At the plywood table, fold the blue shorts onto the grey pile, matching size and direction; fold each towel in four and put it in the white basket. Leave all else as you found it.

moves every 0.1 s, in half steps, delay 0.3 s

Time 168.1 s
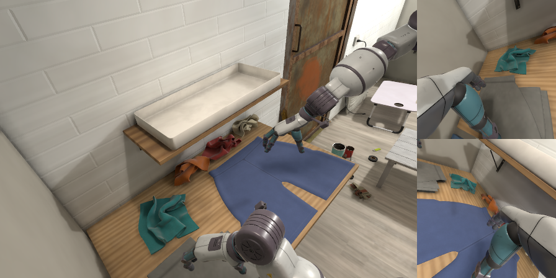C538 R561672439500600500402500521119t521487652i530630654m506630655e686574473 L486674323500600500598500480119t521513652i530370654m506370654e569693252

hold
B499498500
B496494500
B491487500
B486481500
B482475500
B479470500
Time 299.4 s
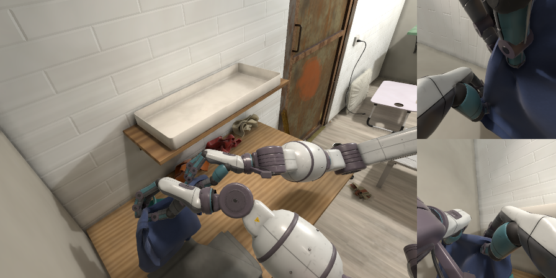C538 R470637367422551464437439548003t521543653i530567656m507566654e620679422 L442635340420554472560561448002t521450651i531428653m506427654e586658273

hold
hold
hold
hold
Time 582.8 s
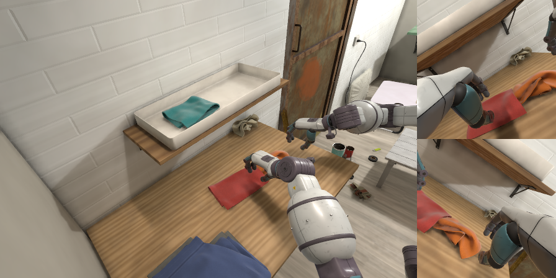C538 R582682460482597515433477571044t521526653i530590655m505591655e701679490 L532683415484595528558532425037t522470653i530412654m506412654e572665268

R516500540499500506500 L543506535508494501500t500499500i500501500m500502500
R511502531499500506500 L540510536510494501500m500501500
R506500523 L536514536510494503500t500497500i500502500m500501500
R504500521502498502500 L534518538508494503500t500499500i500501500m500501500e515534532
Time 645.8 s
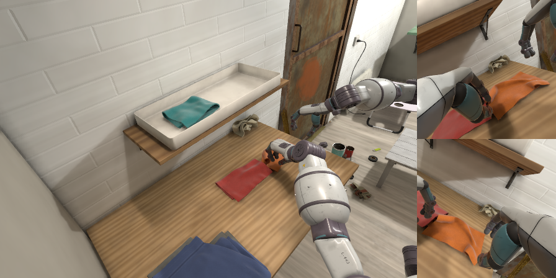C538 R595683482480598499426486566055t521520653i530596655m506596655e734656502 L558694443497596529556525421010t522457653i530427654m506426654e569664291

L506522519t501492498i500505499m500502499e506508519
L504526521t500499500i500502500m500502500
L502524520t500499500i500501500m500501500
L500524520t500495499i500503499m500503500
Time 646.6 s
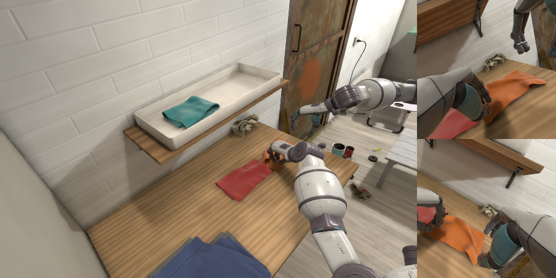C538 R595683482480598499426486566055t521520653i530596655m506596655e734655501 L561703452497596529556525421000t522451652i530432653m506429654e572669300

L472502519
L472502519t500501501e496488520
L472502519e496488520
L470502519e498490520
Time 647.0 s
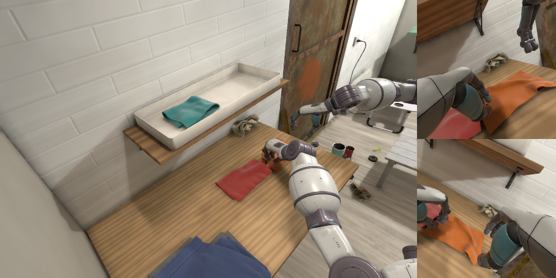C538 R595683482480598499426486566055t521520653i530596655m506596655e734655501 L555703455497596529556525421005t521455653i530429654m506429654e571668303

L470506519e500494520
L472506519e500494520
L474504517
L476498516
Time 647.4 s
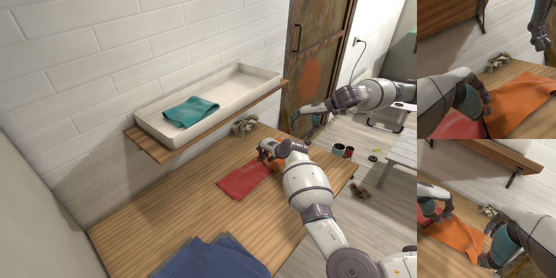C538 R595683482480598499426486566055t521520653i530596655m506596655e734656502 L549703459497596529556525421006t521455653i530429654m506429654e571665307

L483486510
L490474503
L492466499
L494466499
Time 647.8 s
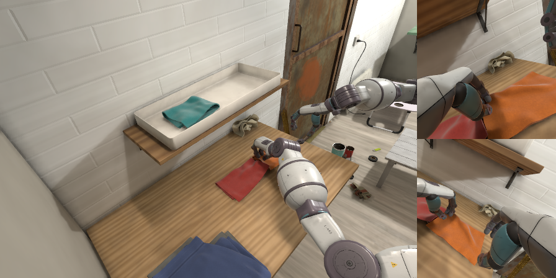C538 R595683482480598499426486566055t521520653i530596655m506596655e734656502 L544704463497596529556525421006t521455653i530429654m506429654e571664311

L496468500
L494470497t500502500i500499500m500499501
L491476489e491480489
L490482481i500498500m500498500
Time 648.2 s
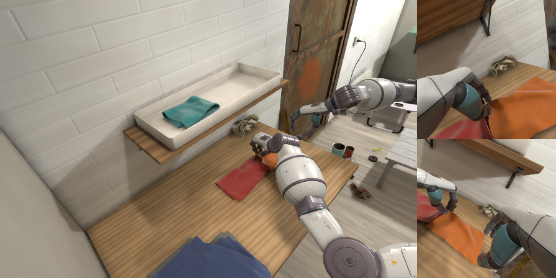C538 R595683482480598499426486566055t521520653i530596655m506596655e734656502 L543697463497596529556526421006t521455653i530429654m506429654e570661311

L489488475500502500500t500502500i500498500
L489490475t500501500
L486488476500502500500t500502500i500498500m500498500
L488488477500502500500
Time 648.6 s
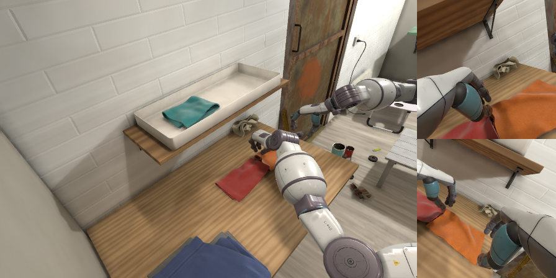C538 R595683482480598499426486566055t521520653i530596655m506596655e734655502 L541692460497596529556526421009t521457653i530427654m506427654e568658309

L488488477t500502500i500498500m500498500
L490488477500502500500
L490488479t500502500i500498500m500498500
L488488479500502500500
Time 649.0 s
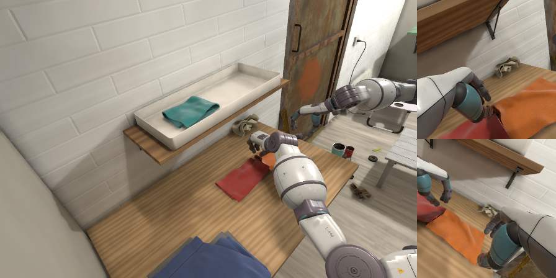C538 R595683482480598499426486566055t521520653i530596655m506596655e734655501 L538690455497596529555526421013t521459653i530425654m506425654e567656304

L488488479t500502500i500498500m500498500
L490488481m500498500
L493492487
hold
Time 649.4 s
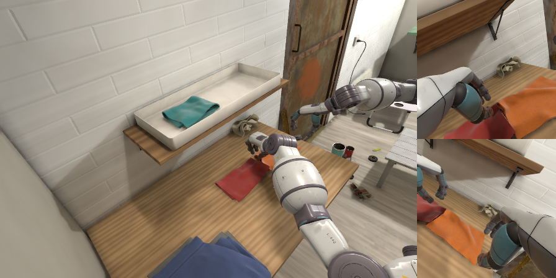C538 R595683482480598499426486566055t521520653i530596655m506596655e734655501 L536688451497596529554526420017t521461653i530423654m506423654e566655300

hold
hold
R498500498 L500502498
R497500494 L499500492e497492492 B501501497
R493500489500498500500 L496500483500498500500 B503501494
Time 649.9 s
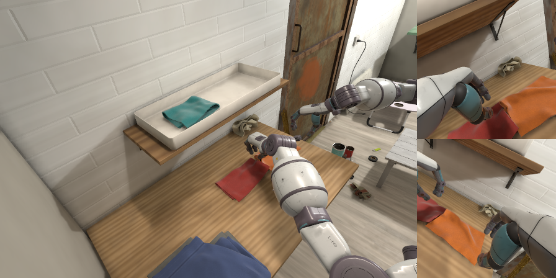C538 R595683482480598499426486566055t521520653i530596655m506596655e734655501 L535686449497596529554526420019t521462653i530422654m506422654e565654298

R492500485500496500500 L494498477500496500500 B505502491
R488502481500494500500 L495504469498496500500 B507502489
R486502476500494500500 L494502463498494500500 B509503486
R485500470500494500500 L492500457500494500500 B510504483
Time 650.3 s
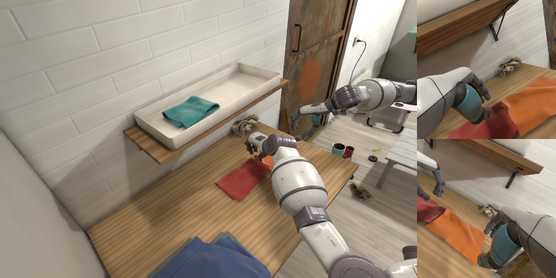C538 R595683482480598499426486566055t521520653i530596655m506596655e733656501 L535686448497596529554526420019t521462653i530422654m506422654e564654297

R481500466500492500500 L493500451500492498500 B511504481
R480500462500492500500 L492502445500492500500e499500450 B511504479
R480498462500492500500 L492502443500492500500 B512505478
R480500462500490500500e472512499 L492500443500492500500 B513505477
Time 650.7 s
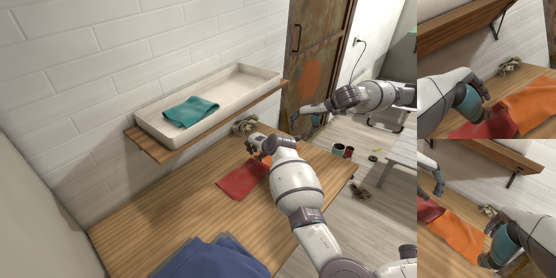C538 R594683482480598499426486566055t521520653i530596655m506596655e733660500 L535686448497596529553526420019t521462653i530422654m506422654e559655297

R480500458500490498500e470514499 L490500439498490500500 B514505476
R478500460500490500500 L488500438498490500500 B514505476
R478502460500490500500 L490500441500490500500 B513505476
R480500460500490500500 L492500441500490498500 B513504477
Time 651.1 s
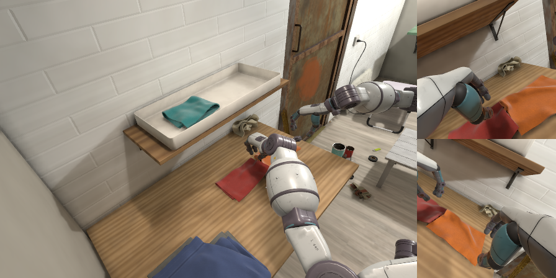C538 R594683482480598499426486566055t521520653i530596655m506596655e732664498 L535686448497596529553526420019t521462653i530422654m506422654e552655296

R482498462500492500500 L494502443498492498500 B512504478
R484500464500492500500 L493500447498492500500e501494452 B511504480
R483502468500492500500 L493502453500492500500e501492456 B510504481
R485498470500494500500 L494500457500494500500 B510504483
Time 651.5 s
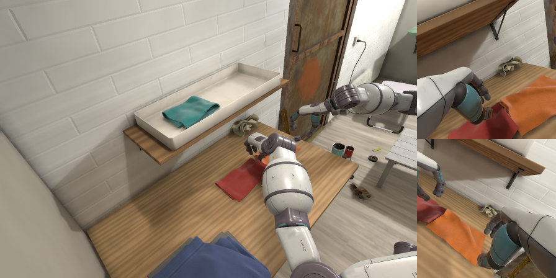C538 R594683482480598499426486566055t521520653i530596655m506596655e731668497 L535686448497596529554526420019t521462653i530422654m506422654e544657296

R489500475500494500500 L496500463500496500500 B508503486
R490500481 L495500471500496500500 B507503489
R493500485500496500500 L496500477498496500500 B505502491
R495498489 L499498486 B503501494
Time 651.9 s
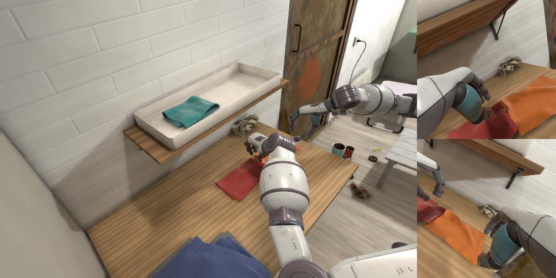C538 R594683482480598499426486566055t521520653i530596655m506596655e730671495 L535686448497596529554526420019t521462653i530422654m506422654e537656296

hold
R500500500
hold
hold
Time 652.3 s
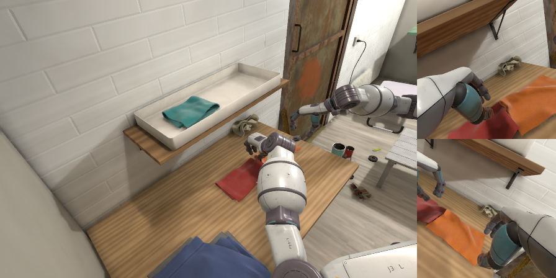C538 R594683482481598499426486566055t521520653i530596655m506596655e730672494 L535686448497596528554525419019t521462653i530422654m506422654e534656297

L498500500
hold
hold
hold
L500500498
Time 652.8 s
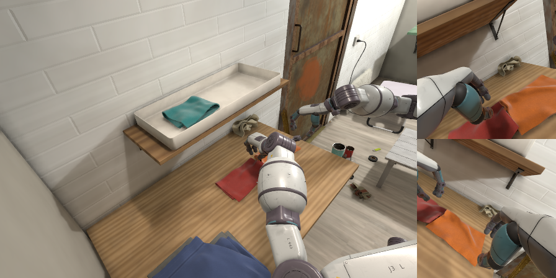C538 R594683482480598499426486566055t521520653i530596655m506596655e730672494 L535686448497596528554525419019t521462653i530422654m506422654e534655297

R498500498 L498500496 B501501498
R497500494500498500500 L499500492500498500500 B502502496
R493500489500496500500 L497500486 B503502494
R491500487500496500500 L496502479500496500500 B504503491
R490500485500496500500 L497502476500496500500 B505504489
R490500483500494500500 L497502472500494500500 B506505487
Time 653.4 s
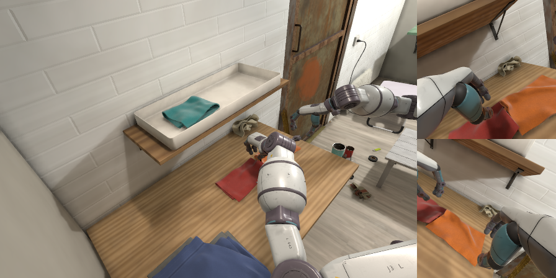C538 R594683482480598499426486566055t521520653i530596655m506596655e730673494 L535686448497596528554525420019t521462653i530422654m506422654e534655297

R486500478500494500500 L494500465500494500500 B507506485
R484500476500494500500 L494500463500494500500 B508507483
R485500474500492500500 L494500461500492500500 B509507481
R485500474500492500500 L494500457498492500500 B509508480
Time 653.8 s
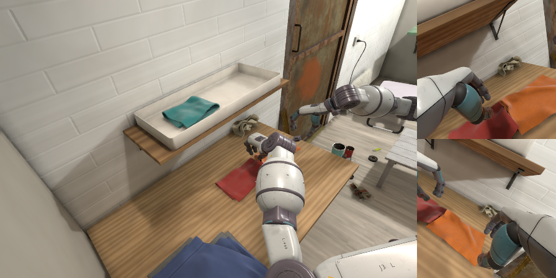C538 R594683482480598499426486565055t521520653i530596655m506596655e730674493 L535686447497596529554526420019t521462653i530422654m506422654e530656297

R483500472500492500500 L495502453498492500500e500488458 B510508478
R481500470500490500500 L493500449500490500500 B510509477
R481500468500490500500 L491500449500490500500 B511509476
R479500466500490500500 L491500449498490500500 B511509476
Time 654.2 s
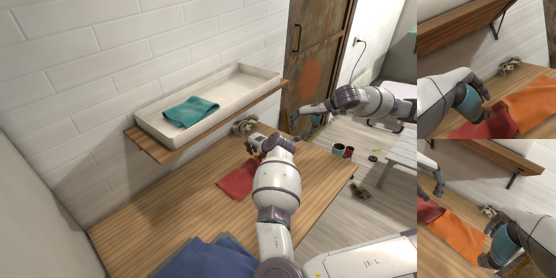C538 R594683482480598499426486566055t521520653i530596655m506596655e729676490 L535686448497596528553525419019t521462653i530422654m506422654e524656298

R479500466500490500500 L491502447498490500500 B511509476
R481500468500490500500 L495502447500490500500 B511509475
R481500468498490500500e480504502 L493500447500490500500 B512509475
R479500468498490500500e479502504 L493498447500492500500 B512509475
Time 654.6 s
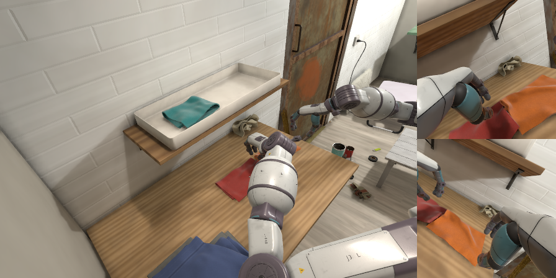C538 R594683482480598500426485565055t521520653i530596655m506596655e729678487 L535686447497596528554526420019t521462653i530422654m506422654e517654300

R479502470500490500500 L493502449498492498500 B511509476
R481500470500492500500 L493502451498490500500 B510509477
R483500470500492500500 L493500453500490500500 B510509478
R485500472500492500500 L495500455500492500500e502482460 B510508479
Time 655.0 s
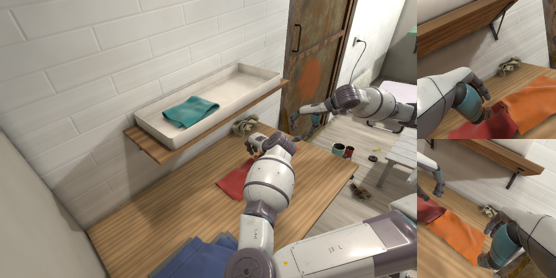C538 R594683482481598499426486566055t521520653i530596655m506596655e729679485 L535686448497596529553526420019t521462653i530422654m506422654e509652302

R485500474500492500500 L494500459498494500500 B509507481
R486500476500492500500 L496500463498494500500 B508507482
R488500479500494500500 L495500467500494500500 B507506484
R490500481500494500500 L495498469500494500500 B506506486
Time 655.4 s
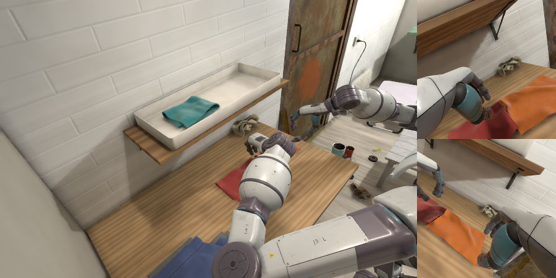C538 R594683482481598500426486566055t521520653i530596655m506596655e729681483 L535686448497596529554526420019t521462653i530422654m506422654e502649305

R490500483 L497500474500494500500 B505505489
R491500487500496500500 L498500480 B505504490
R493498491 L498500484 B504502492
R496498496 L499500492498498500500 B502502495
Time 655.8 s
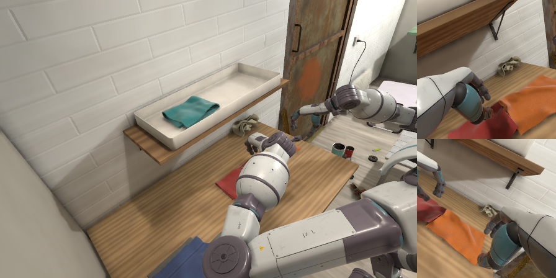C538 R595683482481598500426486566055t521520653i530596655m506596655e729682481 L535686448497596529554526420019t521462653i530422654m506422654e497647307

L500500496
hold
R500500498500498500500
hold
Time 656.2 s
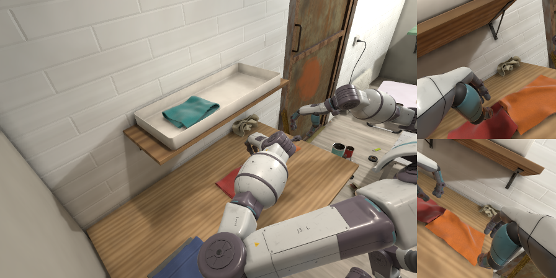C538 R594683482481598500426486566055t521520653i530596655m506596655e728683480 L535686448497596528554525419019t521462653i530422654m506422654e494646309

L500502500
hold
hold
hold
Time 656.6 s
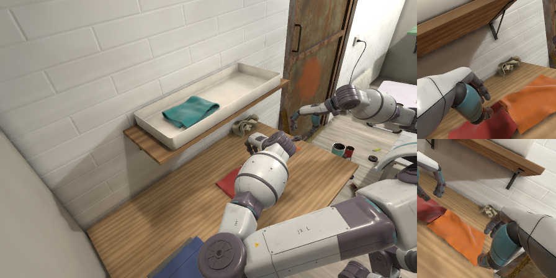C538 R594683482481598499426486565055t521520653i530596655m506596655e728683480 L535686447497596528554525419019t521462653i530422654m506422654e494646309

Le498492502
Le494478501
Le493470505
Le494470503
Le494470503
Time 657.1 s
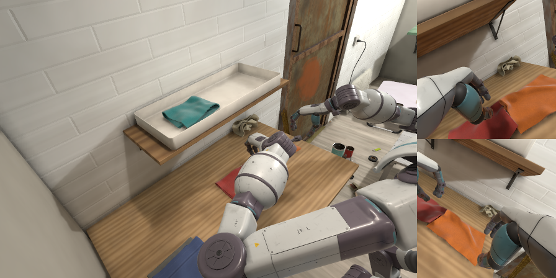C538 R594683482481598499426486565055t521520653i530596655m506596655e728683480 L535687447497596528554525419019t521462653i530422654m506422654e494645309

Le493470505
Le493470505
Le495474506
Le495470506
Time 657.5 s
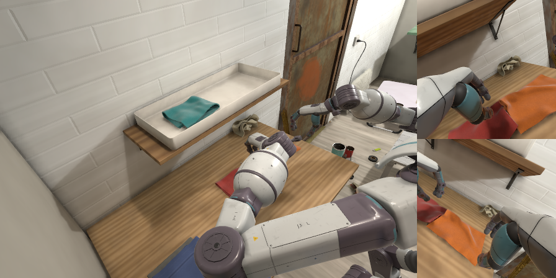C538 R594683482481598499426486565055t521520653i530596655m506596655e728682480 L535686447497596528554525419019t521462653i530422654m506422654e493639309

Le495472506
hold
hold
hold
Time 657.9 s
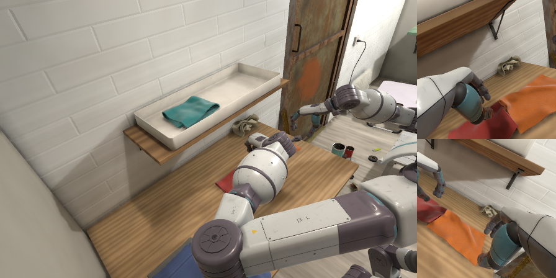C538 R594683482481598499426486565055t521520653i530596655m506596655e728683480 L535686447497596528554525419019t521462653i530422654m506422654e491632311

R492504499502486498500t500499500 L500504502498514502500t501503500i500497500m500498500
R486510501506472497500i500501500m500501500 L500508502496526504500t501502500i500498500m500499500
R482512502506464497500 L498508502496532504500t500504500i500496500m500496500
R482512502506464497500t500499500 L500508502496534504500t500501500i500499500m500499500
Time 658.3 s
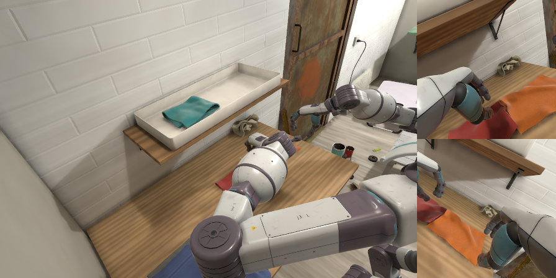C538 R594683482481598499426486565055t521520653i530596655m506596655e728683480 L535686447497596528554525419019t521462653i530422654m506422654e491631311

R480512500506464497500i500501500 L500508504496536504500t500504500i500496500m500496500
R480512500506466499500t500499500i500501500m500501500 L498510504496534504500t500501500i500499500m500499500
R482512502506466499500 L498510502496534504500t500505500i500496500m500496500e501482494
R482512502506464497500t500499500i500501500m500501500 L500510502494534503500t500501500i500499500m500499500
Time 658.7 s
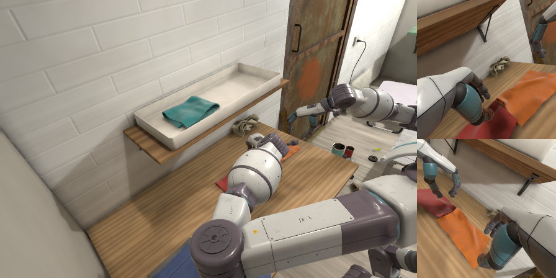C538 R591685482483599500413485546056t521520653i530596655m506597655e729680482 L535688448500597525535523409026t521465653i530419654m506419654e491629307

R482512502506464497500t500499500 L500508504496534504500t500504500i500496500m500496500
R482512502506466497500t500498500i500501500m500501500 L500510504496534504500t500501500i500499500m500499500
R482512500504466496500i500501500 L498510504496534504500t500504500i500496500m500496500
R482510500504464496500m500501500 L500508504494534503500t500501500i500499500m500499500
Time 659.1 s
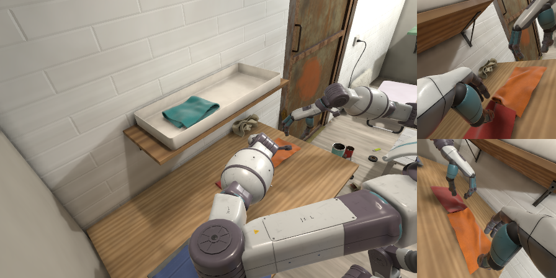C538 R587687482486599501403486522058t521519653i530597655m506598655e727677484 L535690448502598521511520403033t521469653i530416654m506416654e491626306

R482512500506464497500i500501500 L500510502494532503500t500504500i500496500m500496500
R480512500506466499500t500499500i500501500m500501500 L496510502495532506500t500501500i500499500m500499500
R471514493506466499500t500498500i500502500m500502500 L485514488497534508500t500505500i500496500m500496500
R461520486508466499500t500499500 L472516475499534510500t501501500i500499500m500499500e501490486
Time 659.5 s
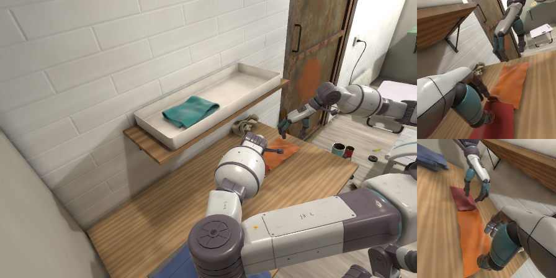C538 R583690482488599502401488496061t521517653i530598655m506598655e723675486 L535693448504599516486516402038t521471653i530413654m506412654e491624308

R456522481508466499500t501498500i500503500m500502500 L463516468501534512500t501505500i500496500m500496500e502490476
R456522479508466501500i500501500 L463518466501534512500t500501500i500499500m500499500
R456522479508466501500t500497500i500503500m500502500 L463518466499534512500t500504500i500496500m500496500
R456520481508468499500t500499500i500501500 L463518468499534512500t500501500i500499500m500499500
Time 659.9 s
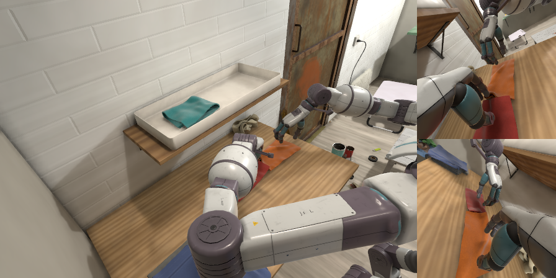C538 R578693481488599504405490471063t521516653i530600655m506600655e715675488 L532695446502599513462513408044t521474653i530409654m506409654e491623308

R456520481508466499500t500497500i500503500m500503500 L463518468501534512500t500504500i500496500m500496500
R460520482508468501500 L467518468501530512500t500507500i500494500m500494500
R475512487504480500500 L480510480499520508500t500510500i500490500m500490500
R490504495 L493504493t500509500
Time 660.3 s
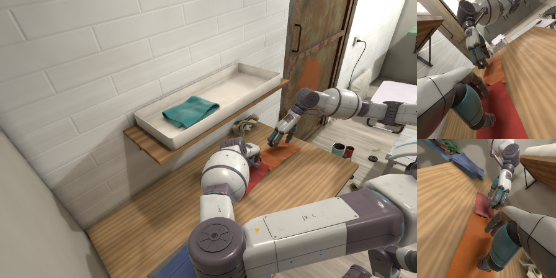C538 R568697477487599507415493448068t521514653i530602655m506602655e703676489 L525699439496599514440509421050t521477653i530406654m506406654e492623304

Lt500505500
hold
hold
hold
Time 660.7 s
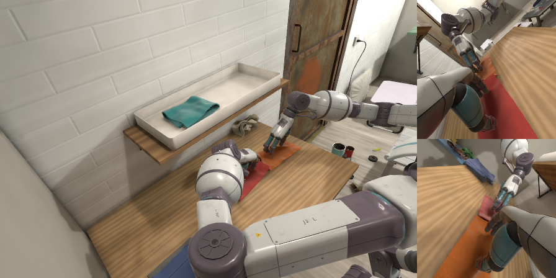C538 R562700474486599508424495435071t521512653i530604655m506604655e696676489 L520701435493599515428506431068t521486653i530398655m506397654e492624302

L498500498
hold
hold
hold
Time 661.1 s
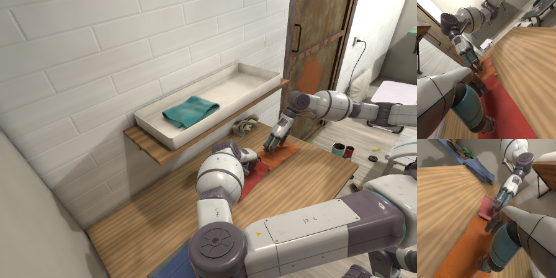C538 R562700474486599508424495435072t521512653i530604655m506604655e696676489 L520701435493599515428505430071t521488653i530396654m506396654e492624302

R500508502500500498500 L496508504498500500500
R500516504500500496500 L493514505
R500522504e498498502 L493518507496500500500
R500522504498500496500 L493518507
R500520502498500496500 L495518508496500500500e496496518
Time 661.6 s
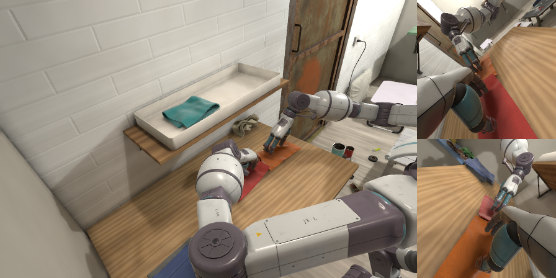C538 R563700474486599508424495435072t521512653i530604655m506604655e695676489 L519702435493599514428505430071t521488653i530396654m506396654e492624302

R500516502 L495516506496500502500e496494516
R500512502500500498500 L495508506e499502514
Le500502504
L500500500
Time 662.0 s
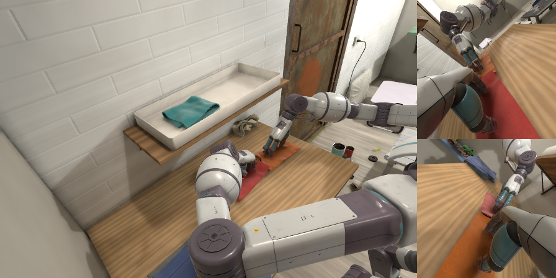C538 R563705475489599508424497435072t521512653i530604655m506604655e695676489 L518706436494599512428504430071t521488653i530396654m506396654e491625305

hold
hold
hold
hold
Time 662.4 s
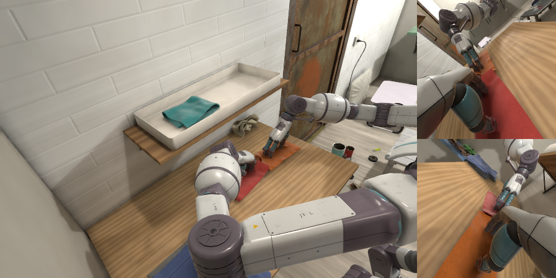C538 R563707475490599508424497435072t521512653i530604655m506604655e694676488 L518707437493599511428502430071t521488653i530396654m506396654e491624307

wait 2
R500502500 L500502500
R500504500 L500506500
R500508500 L500508502
R500510500 L500508502
R498510502 L500508502
R498508502 L500510500
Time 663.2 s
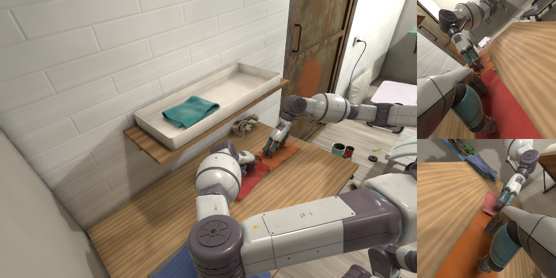C538 R563707475490599508424497435072t521512653i530604655m506604655e695676488 L518707437493599511428502430071t521488653i530396654m506396654e491625307

R500508500 L500510500
R500508500i499500500 L500510502
hold
R498508502 L498508500i500499500m500499500
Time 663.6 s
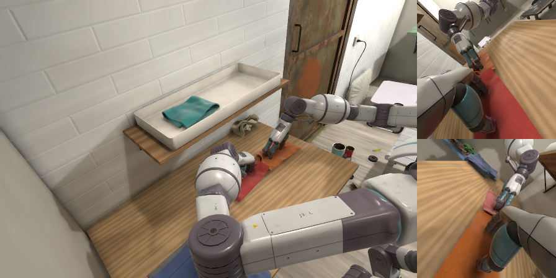C538 R562708476490599508424498435072t522512653i530604655m506604655e694677488 L518709437493599511428502430071t521488653i530396654m506396654e491625308

R498510502 L498508500
hold
L498510502t501500500
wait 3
Ri501500500 Li500499501m501500501
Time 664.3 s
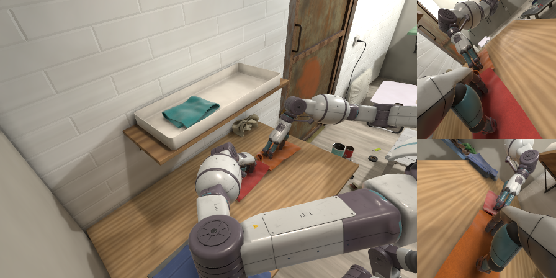C538 R562708475490599508424498435072t521512653i529604655m506604655e694677488 L518709437493599511428502430072t521488653i530396654m506396654e491625308

R500510502500500498500m501500499
R498510500t500501500 L500510502t500499500i500501500
R496510498t500508500i500495500m500497500 L502510502t500492500i500505500m500502500
R496510498t501519499i500488500m500494500 L504510504t501481499i500512499m500506499
R494510497t502531496i500481498m500490499 L504510504t502468496i500520498m500510498
R494510497t503534493i500477497m500487498 L504510504t503465493i500523496m500513498
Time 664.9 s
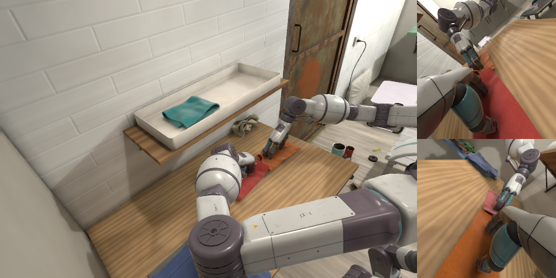C538 R562708475491599509424499436072t521512653i530604654m506604654e694677488 L518709437493599511428502430072t521489653i530397655m506396655e491626308

R494510497t502524494i500481496m500487498 L504508504i500518496m500513498
R496508498t501508498i500490498m500490499 L502508504t501492499i500510499m500510500
R496508498t499496502i500497500m500494500 L502508504t499505503i500503501m500505501
R496508496t500494503i500499501m500498501 L502506502t499508503i500500501m500502501
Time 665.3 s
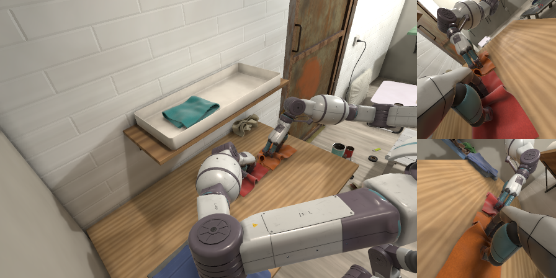C538 R561709475491599508424498435025t523543649i530585653m506592653e693677488 L519710438493599511428503430023t523456649i530416653m506408652e491626309

R496510496t499489503i500504502m500501501 L502508502498500500500t499513503i500494501m500498501
R494510497t499486503i500508502m500503501 L504508504t499515503i500491502m500497501
R494510497t499485503i500509502m500504501 L504508504t499515503i500490502m500496502
R494510497t500489502i500507502m500500501 L504510504i500494502m500498502
